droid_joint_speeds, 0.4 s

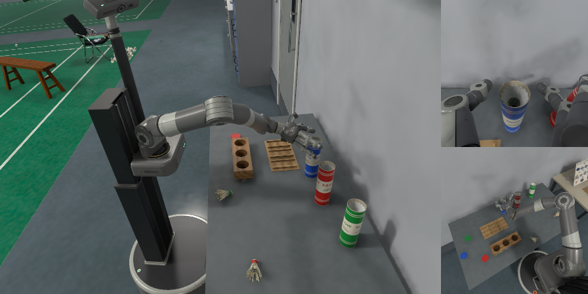R joints 22 62 54 106 40 -66 52, 813 197 248, 93 8 -35, 9 -100 0, 91, tips 0 -58 176, 30 124 158, 0 56 179, -30 124 158. Torso joints 777. Base. Camera 580 -1069 1133, -16 79 -59, 99 12 -9

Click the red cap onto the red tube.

[0.01, -0.04, 0.01, 0.01, 0.03, 0.02, -0.02, 0.40, 0.000, 0.000, 0.000, 0.000, 0.000, 0.000, 0.000, 0.000, 0.000, 0.000, 0.000, 0.000, 0.000, 0.000, 0.000, 0.000]
